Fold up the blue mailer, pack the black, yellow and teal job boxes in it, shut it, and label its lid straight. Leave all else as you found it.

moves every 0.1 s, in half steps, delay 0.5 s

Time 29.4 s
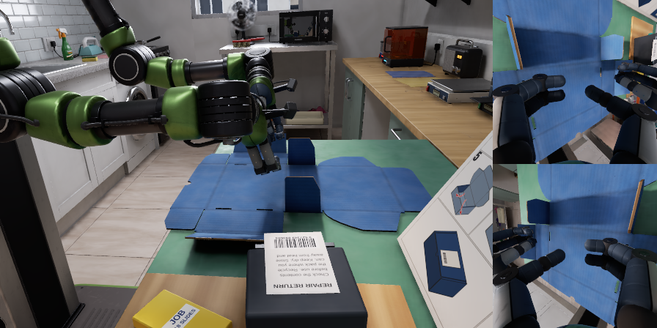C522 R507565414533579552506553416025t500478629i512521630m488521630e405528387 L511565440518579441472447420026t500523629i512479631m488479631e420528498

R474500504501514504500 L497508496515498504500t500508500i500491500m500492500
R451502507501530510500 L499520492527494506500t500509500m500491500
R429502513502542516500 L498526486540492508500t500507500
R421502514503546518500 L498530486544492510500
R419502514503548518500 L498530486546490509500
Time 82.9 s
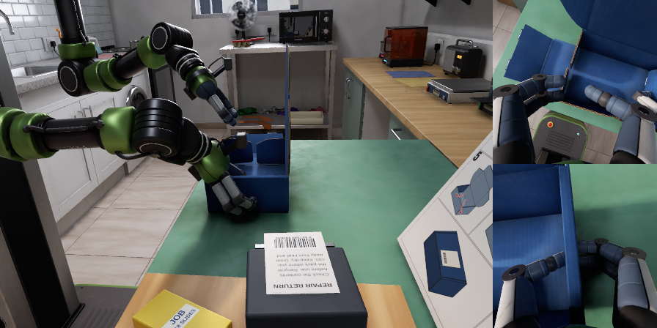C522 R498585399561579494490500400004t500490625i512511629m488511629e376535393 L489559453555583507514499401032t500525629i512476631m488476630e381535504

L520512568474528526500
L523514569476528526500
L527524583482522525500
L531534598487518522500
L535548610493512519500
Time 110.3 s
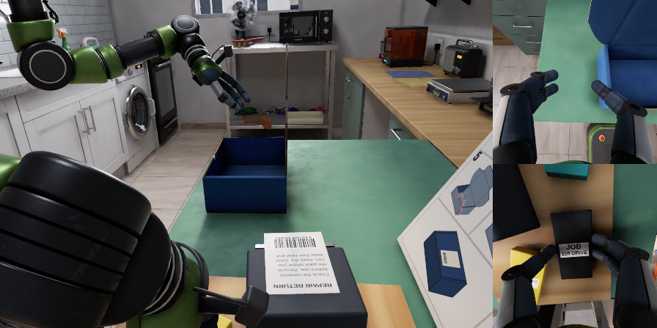C522 R485582304515599497484500401050t500466645i512533646m488533647e397517328 L492553477567574493484506402050t500534645i512467646m488467647e387520449

R498452500
R498408502
R500370510
R498364527
R501390561500498500500
R502426597
R503462627500496500500
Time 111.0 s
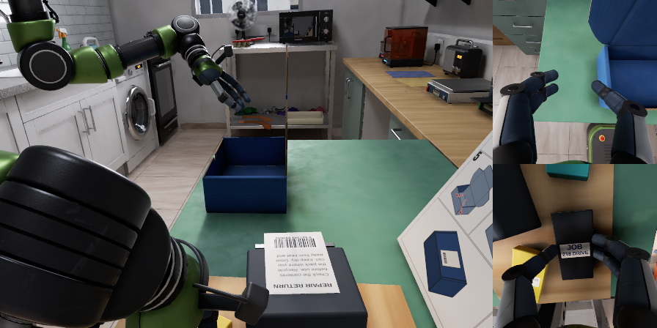C522 R485580304515599497484500401048t500467644i512533646m488533646e397517328 L492553477567574493484506402050t500534645i512467646m488467647e387520449

R503482641500496500500
R502492647502496500500
R502496649502496500500
R502498649502496500500
R504498649502496500500
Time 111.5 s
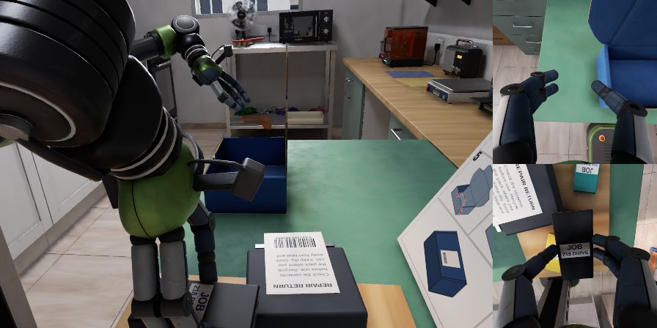C522 R486558317516599497485499401048t500467644i512533646m488533646e395518331 L492553477567574494484506402050t500534645i512467646m488467647e387520449

R504500647502496500500
R504500649502496500500
R504500647
R506500649502496498500
R510500648
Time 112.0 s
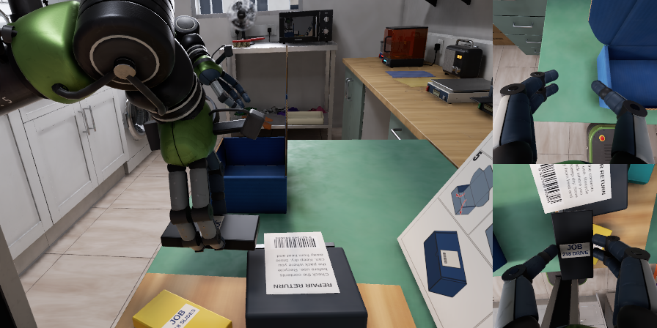C522 R487557346515599497487499401048t500467644i512533646m488533646e392519337 L492553477567574494484506402050t500534645i512467646m488467647e387520449

R514502648
R518502647
R520504647
R520504647
R520504645
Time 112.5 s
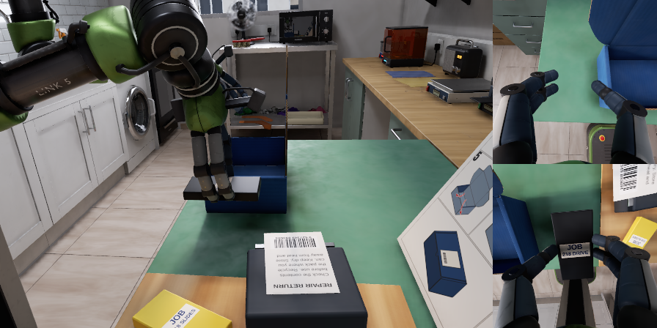C522 R488557372515599497489499401048t500467644i512533646m488533646e394518341 L492553477567574494484506402050t500534645i512467646m488467647e387520449

R519502641
R518502633
R516500617
R512500595
R507500562 L497498496
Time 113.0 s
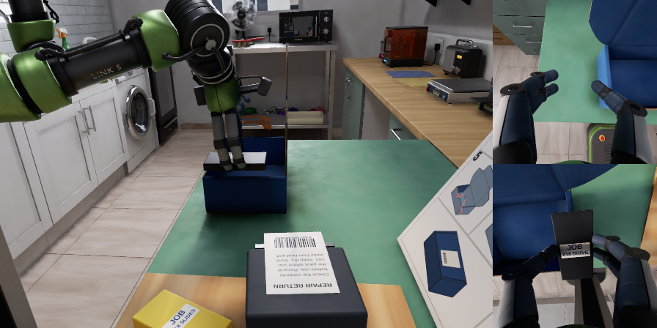C522 R493559404516599498490499401048t500467644i512533646m488533646e404515352 L492553477567574494484506402050t500534645i512467646m488467647e387520449

R503498532
hold
hold
L498498498
hold
